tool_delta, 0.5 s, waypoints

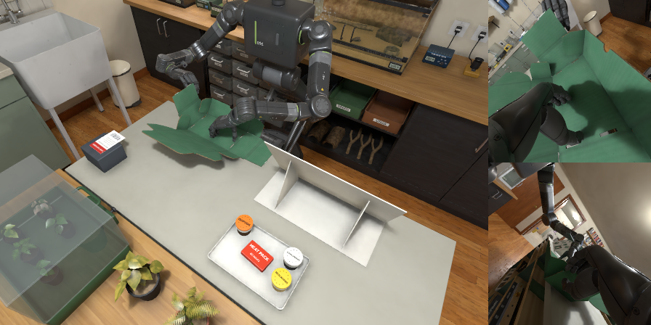R -229 779 1137, 40 70 -59, 64 -68 -36, 18, tips 16 34 122, 21 66 124, 4 67 124, -12 70 122, -28 73 109. L -74 844 911, -1 100 0, 88 1 -48, 70, tips 15 -3 124, 21 -88 126, 4 -88 125, -12 -90 121, -28 -91 109. Base. Camera 1660, 1 75 67, 100 -1 0

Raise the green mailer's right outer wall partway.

R499571529520526502513t499491502i500504501m500503502r500500500l500499500 L502502514498501500498t500497501i500499500m500500500r500500500l500500500 B500500500
